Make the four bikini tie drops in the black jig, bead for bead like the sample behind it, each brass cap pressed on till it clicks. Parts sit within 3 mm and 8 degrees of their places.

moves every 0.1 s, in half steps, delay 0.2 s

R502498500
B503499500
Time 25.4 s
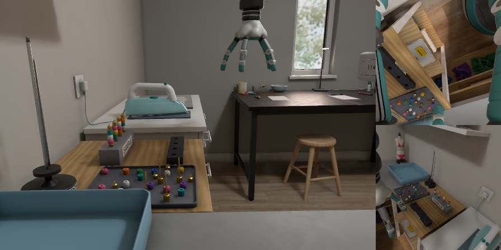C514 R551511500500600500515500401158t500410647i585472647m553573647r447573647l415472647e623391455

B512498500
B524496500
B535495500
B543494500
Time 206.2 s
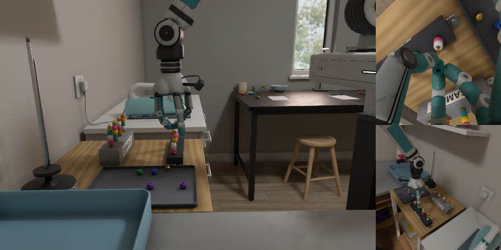C514 R487549452501600500400501500011t500487646i589471645m508511646r492511646l410471645e555410445

R502522500
R502520500
R502518500
R502518500500500502500
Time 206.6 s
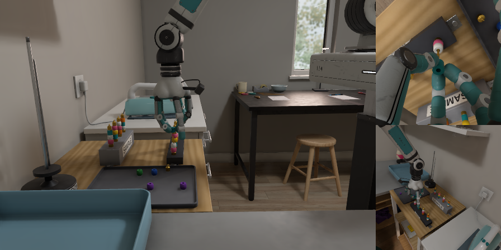C514 R487552452501600500400501500011t500487646i589471645m508511646r492511646l410471645e553412445

R502522500
R504524503t500505497m497496498r503496498
R502518502t500502499m499499499r501499499
R502510500t500499500m500501500r499500500
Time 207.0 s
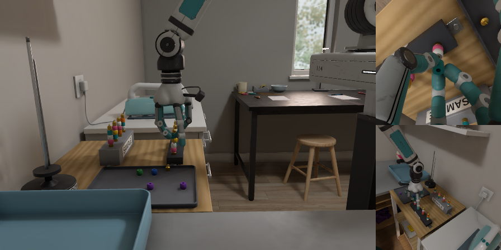C514 R487556452500600500400500500011t500487646i589471645m508511646r492511646l410471645e551414445

Rr499501500
Rt500499500m501501500
Rt500499500r500501500
Rt500497500i502499499m502502500r499502500l498500499
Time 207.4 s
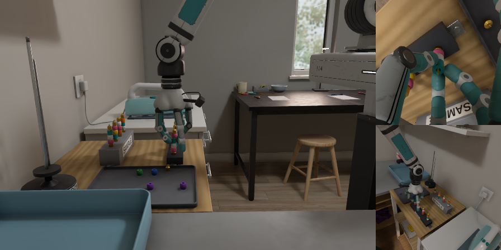C514 R487560452500600500400500500013t500486646i589471645m508512646r491512646l410471645e549416445

hold
R502488498500502500500t500497500i510497495l490497494
R501476494500504500500i513496493m501501500r499501500l486495491
R498474477500516500500i513496492l485495490
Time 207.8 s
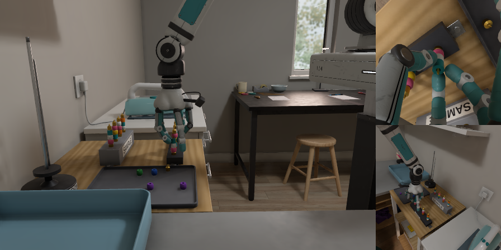C514 R487559452500600500400500500017t500484646i590471644m509514646r491513646l410471645e549416445

R495482454500530500500t500501500i515495489m500499500l485495489
R489494433500544500500t500504500m498496500r502497500
R487506420500552500500t500504500
R493518433500542500500t500504500m497496500r502497500
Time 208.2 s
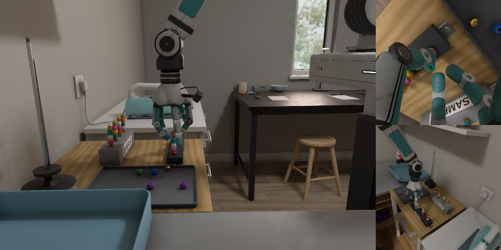C514 R487555449500600500400500509020t500482646i603466637m510515646r490515646l395466636e551414442

R496522456500528500500t500501500m499499500r500499500
R498516481498516500500t500504498i499500500m497497498r502497498l502500501
R499506496t500501500i501500499m499499500r501499500l500499500
Rt500501499m499499499l500500499
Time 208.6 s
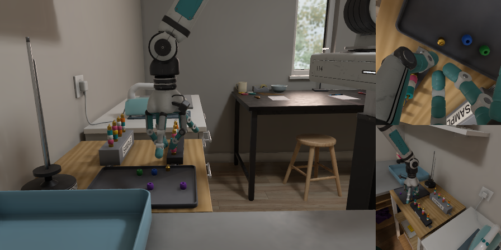C514 R484559433500600501409500541012t500486646i612464630m508511647r492512646l387464629e548417435

Rt500503498i501500499m498497498r502498498l502501502
Rt500499501i503499497m500500501r500500501l499500499
R502508500t500499501m500501500r500499500l499500499
R502522500t500502499i502499498m498499499r502498499l501500501
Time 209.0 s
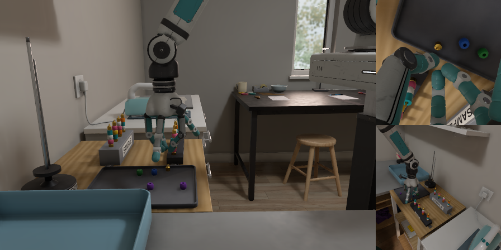C514 R484560432500600500410501544009t500488645i610464632m507509646r492511646l388464630e548417435

R502534502t500499501i504499496m500501501r501500501l499500499
R502538502t500499501r500500501
R502536502
R502526500
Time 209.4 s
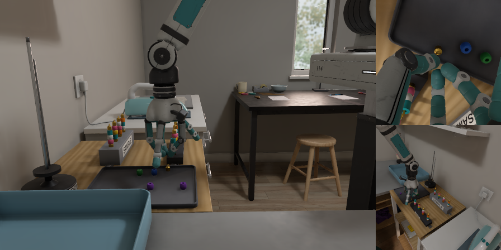C514 R484564432500600500410501544007t500489645i610464632m507509646r492510646l389464630e545420435

R502516500i502499497
R502508500
R504504501
R507500497i502499498
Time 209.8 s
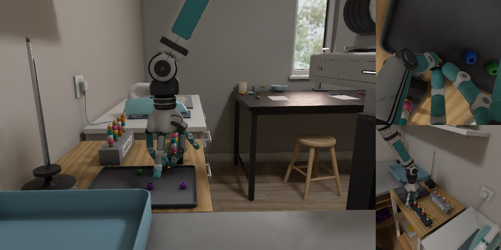C514 R484570432501600500410501544009t500488646i610465632m508510647r492510647l387464629e542424435

R514498492i502499498
R519496487
R521498486
R521498486
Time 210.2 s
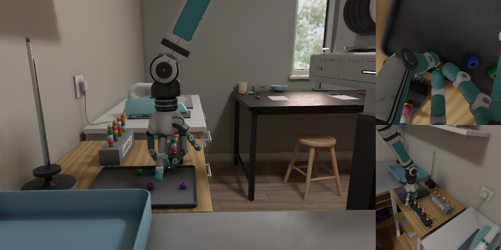C514 R485571431500600500410500544009t500488646i608465634m508510647r492510647l387464629e543424434

R518498489
R511498494t500499500m500501499r500501499
Rt500496500m502503499r498503499
R497500504t500496500
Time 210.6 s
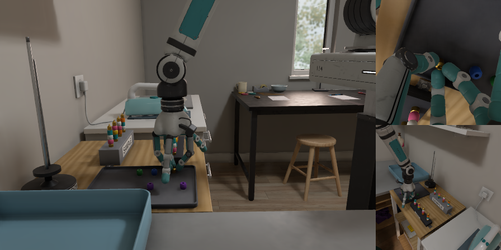C514 R489571428500600500410500544009t500488646i608465634m507510647r492510647l387464629e544422432

hold
R499498504r499502501
Rt500499500
hold
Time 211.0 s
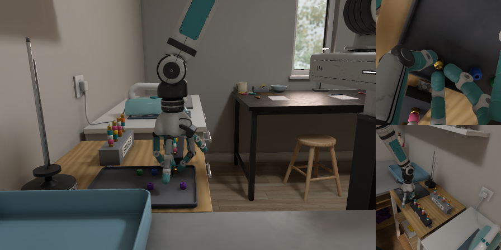C514 R489571428500600500410501544016t500484646i608465634m509513646r490513646l387464629e544423432

Ri504499496
hold
Ri503499498
R502502502500494502500
R500508502500488502500t500501500i504499496r501499499
R500508502500490500500t500504500m498497500r503496499
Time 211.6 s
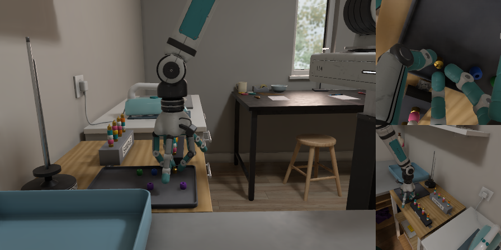C514 R489571428500600500410500544018t500483646i608465633m509513646r490514647l387464629e544422432

R500506502500494500500t500505500r503496500
Rt500505500m498496500
R502500500t500502499m499499499r501499499l500500501
R502500500t500504498i496501504m498497498r502497498l503501503
